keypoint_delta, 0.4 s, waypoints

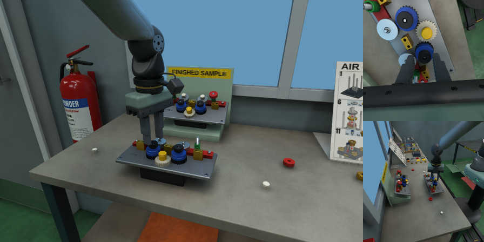R -75 238 458, 0 100 0, -62 0 -78, 31. Base. Camera 345, 0 39 92, 100 1 0

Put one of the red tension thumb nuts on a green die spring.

R550483502492499521509500482 B500500500
